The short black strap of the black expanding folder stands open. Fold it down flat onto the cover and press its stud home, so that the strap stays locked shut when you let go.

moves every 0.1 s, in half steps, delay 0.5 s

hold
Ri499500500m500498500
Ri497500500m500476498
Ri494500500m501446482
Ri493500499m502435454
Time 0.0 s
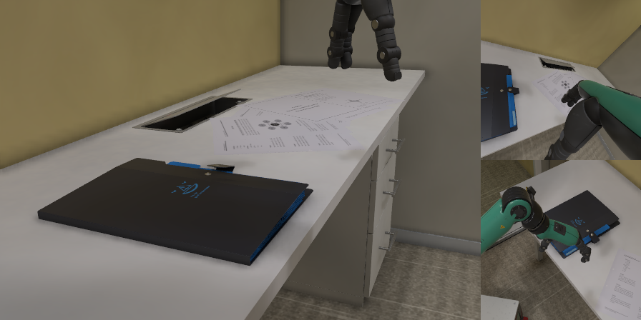C518 R544528435500600500467500594119t521486652i530630654m506630655

Rm502454449
Rm502481465
hold
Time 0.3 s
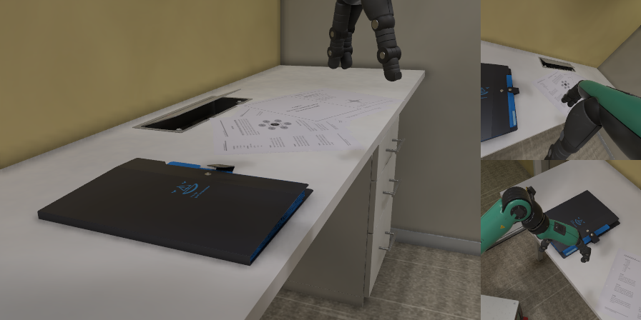C518 R544528435500600500467500594119t521486652i529630654m506628654

Rm500498492
Ri499499500m500500494
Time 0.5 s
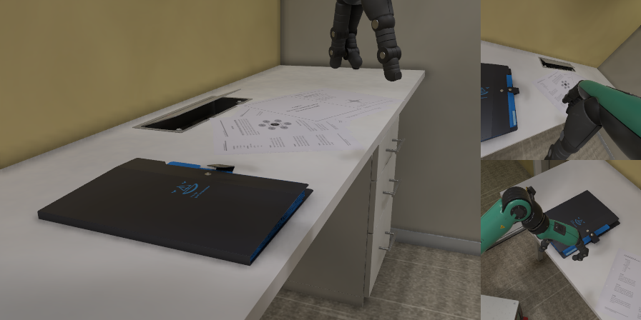C518 R544528435500600500467500594101t521486652i525629653m506586643

R490504503498504500500t500506501i500494500m500500496
R474510505496508498500t500511501i500489500
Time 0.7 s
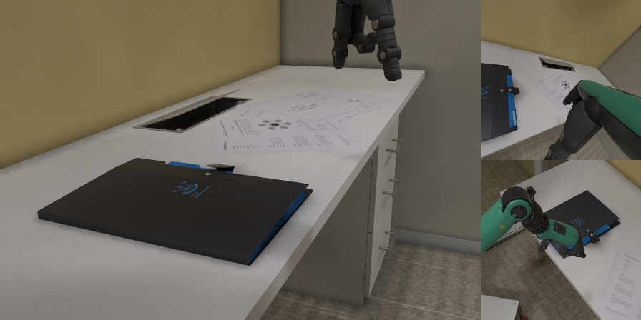C518 R544527435500600500467500594085t521486652i522626654m508557605

R458516508494512498500t500513501i500490500
R449520511494518498500t500513500i500490499
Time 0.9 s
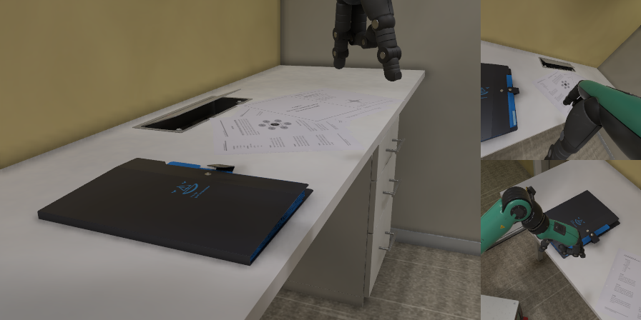C518 R544527435500600500467500594083t521486652i522626654m508555599

R443524511492520498500t500512500i500489497
R443526511492520498500t500511499i500489492
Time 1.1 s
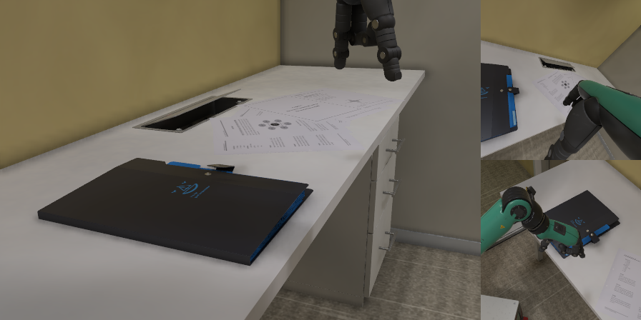C518 R544528435500600500467500594082t521487652i521623655m508555593

R445526511492520498500t500511494i500492492
R443528511492518498500t502512486i501495492
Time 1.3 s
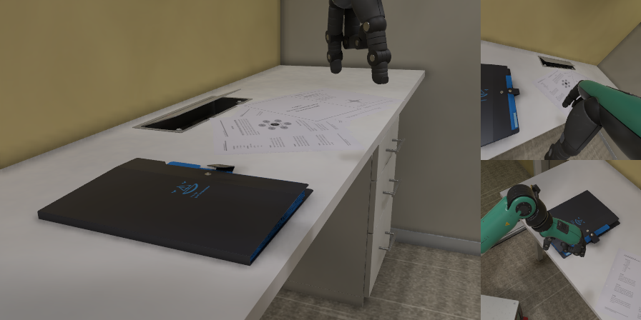C518 R541529436501600498469502595073t522493653i522617655m508555593

R445530511492518498500t502509486i502496492
R447530511492520500500t501506499i502493495m500500499
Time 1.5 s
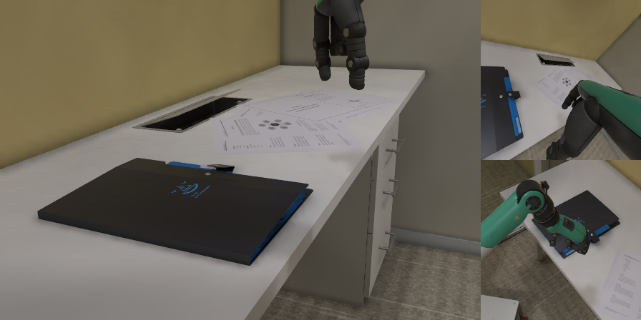C518 R534532437501600495478505597058t522503653i522609654m508554593

R447532511492520500500t499500502i501497494m500499500
R447534511492520498500t500500497i500501499m500500501
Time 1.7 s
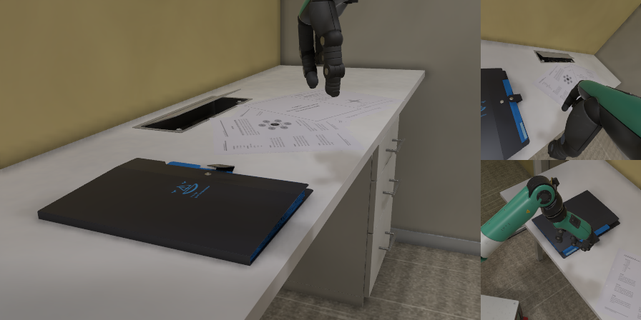C518 R528535438502600491486509599046t522510653i522600649m508554593

R449536511492518498500t500499494m500500501
R451536511492518500500
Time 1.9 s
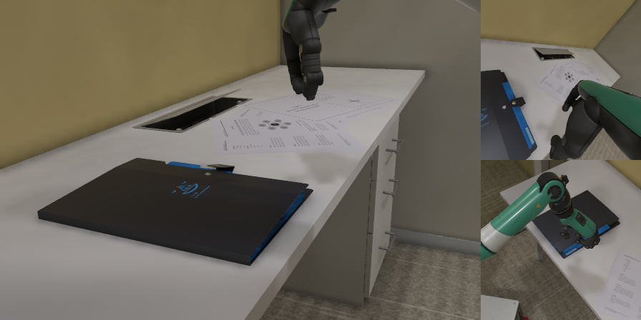C518 R521538439502599488493512599036t523519643i523597644m508554593

R451538511494520500500
R453542511494520498500
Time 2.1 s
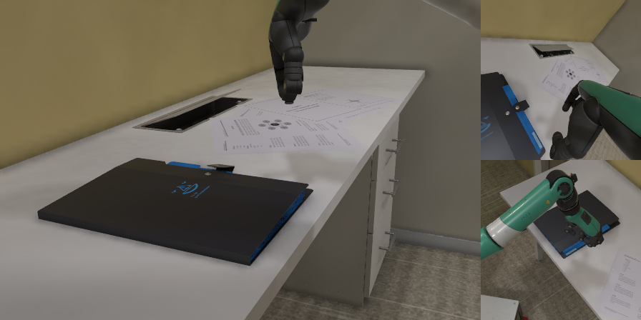C518 R515542440501599484501516599031t523522643i524593640m508554593

R458542508492518498500
R462538508494516500500
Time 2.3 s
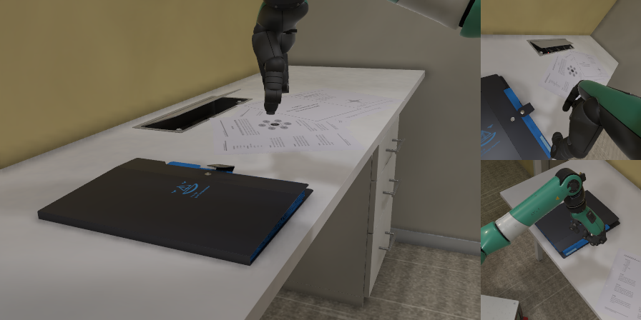C518 R509546441501598481509519598032t523522640i524594639m508554593

R470532506496514500500
R478526503496512500500
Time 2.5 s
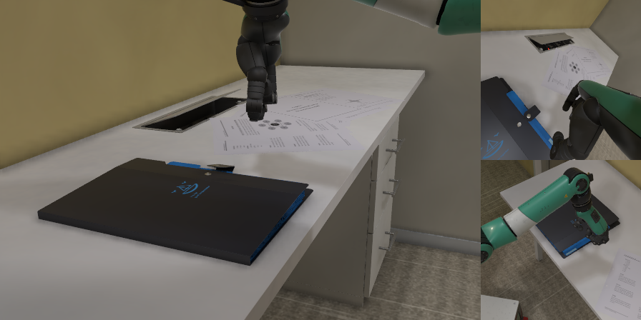C518 R504550442500597477516522596033t523521638i524595639m508554593

R486514503
R496504502500502502500
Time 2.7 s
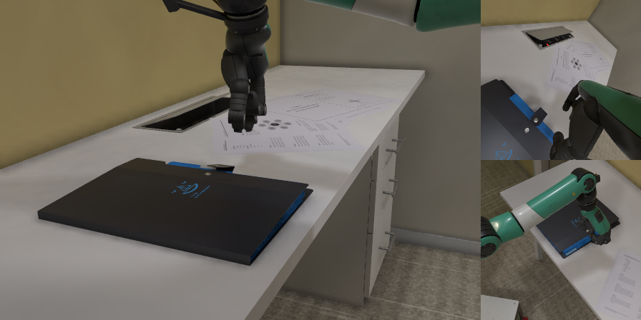C518 R498555443499597474524525594033t523521638i524595639m508554593

hold
hold
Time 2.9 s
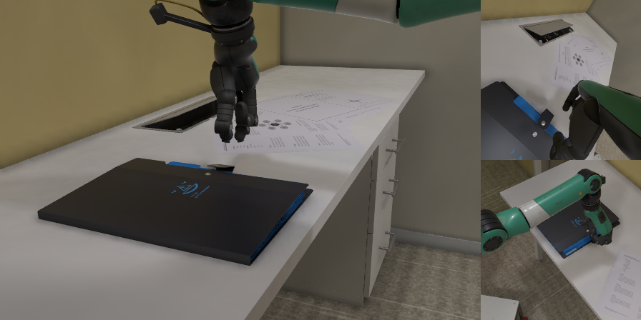C518 R494560444498596472530527592033t523521638i524595639m508554593

R500502500
R500520502496500502500
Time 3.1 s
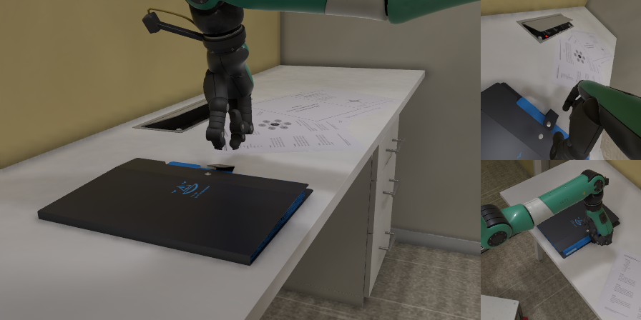C518 R492562444497596471533529590033t523521638i524595639m508554593

R500538504490502503500
R502536502488502503500
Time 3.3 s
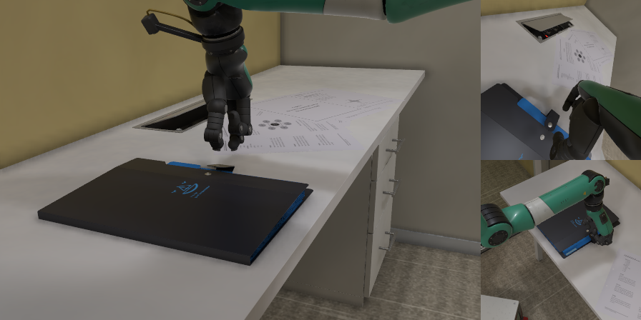C518 R492562444497596471534529590033t523521638i524595639m508554593

R502524500492500504500
R496514494
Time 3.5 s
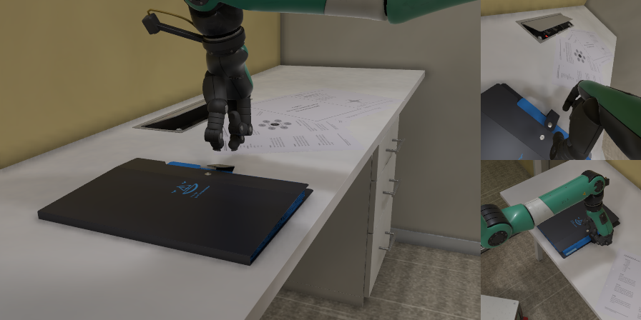C518 R492562445496596471533529590033t523521638i524595639m508554593

R493506488504500500500
R493500486512500495500
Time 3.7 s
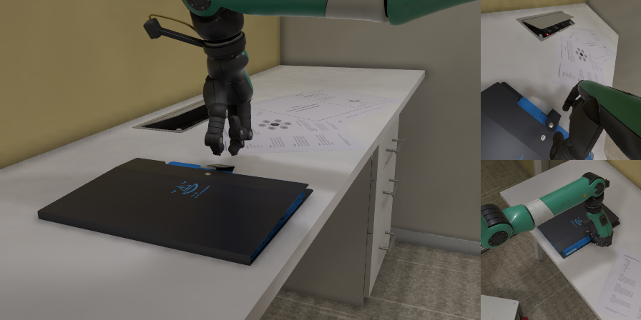C518 R492566445496595469533531589033t523521638i524595639m508554593

R495500486518500493500
R497506490522500491500
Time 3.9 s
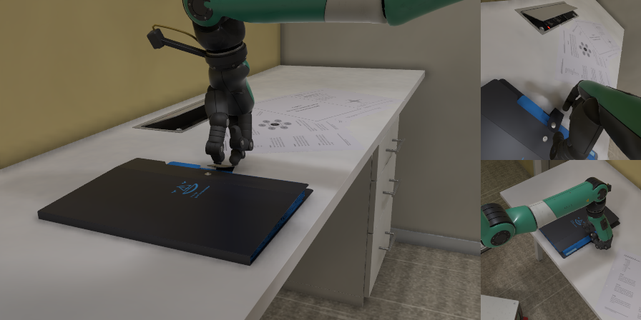C518 R492569445495593464534535587033t523521638i524595639m508554593

R498508494524500491500
R498504496516500495500
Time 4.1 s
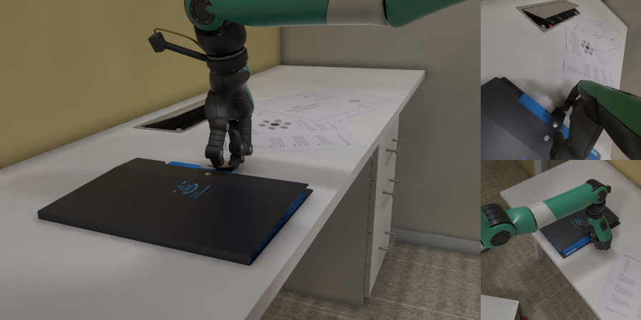C518 R491571444494593464533536587033t523521638i524595639m508554593

hold
Rt502500501
